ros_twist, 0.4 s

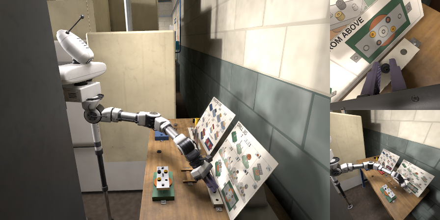R 983 -236 47, 62 -19 -76, -30 -95 -1, 17. Camera 1011 -1083 699, -27 91 -32, 96 28 -3

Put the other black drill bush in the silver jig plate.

twist: {linear: {x: 0.000, y: 0.000, z: 0.049}, angular: {x: 0.00, y: 0.00, z: 0.00}}
gripper: {position: 0.000}
